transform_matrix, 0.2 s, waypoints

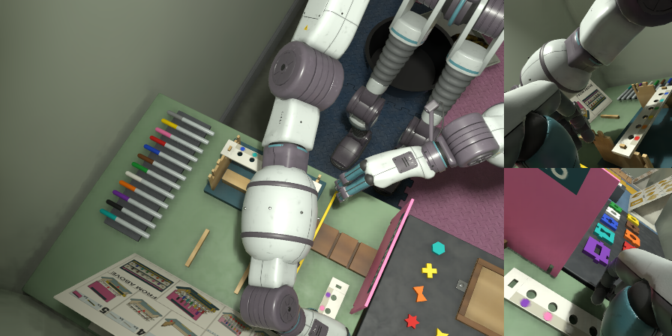R 803 128 17, 0 1 -100, -12 99 1, 29, tips 24 24 133, 24 92 135, 8 55 93. L 516 21 151, 31 -32 -90, -77 46 -43, 40, tips 21 -28 153, 30 -88 155, 6 -88 154. Camera 927 47 1147, -30 -22 -93, -57 82 -1
right matrix: -0.993 -0.122 -0.001 0.803 -0.122 0.992 0.012 0.128 0.000 0.013 -1.000 0.017; gripper: 0.029; thumb: 0.024 0.024 0.133; index: 0.024 0.092 0.135; middle: 0.008 0.055 0.093
left matrix: -0.553 -0.773 0.310 0.516 -0.827 0.465 -0.317 0.021 0.101 -0.431 -0.897 0.151; gripper: 0.040; thumb: 0.021 -0.028 0.153; index: 0.030 -0.088 0.155; middle: 0.006 -0.088 0.154

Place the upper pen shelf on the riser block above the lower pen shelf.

right matrix: -0.993 -0.122 -0.001 0.802 -0.122 0.992 0.012 0.129 0.000 0.012 -1.000 0.012; thumb: 0.024 0.023 0.133
left matrix: -0.553 -0.773 0.310 0.516 -0.827 0.465 -0.317 0.021 0.101 -0.431 -0.896 0.151; thumb: 0.021 -0.027 0.153
